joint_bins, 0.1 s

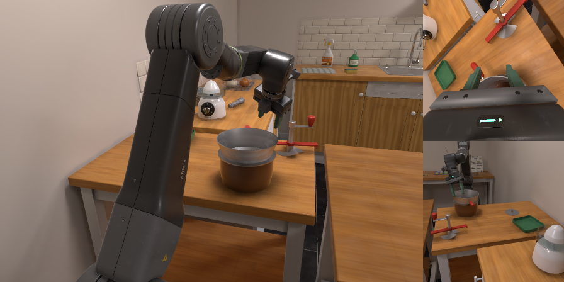R joints 7 38 56 15 55 16, 748 -98 1088, 53 15 -83, -35 -85 -38, 55. Torso joints 421. Base. Camera -181 -243 1398, 86 32 -38, 34 -94 -2

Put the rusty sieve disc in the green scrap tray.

126 123 135 125 128 118 120 128 128 128 128
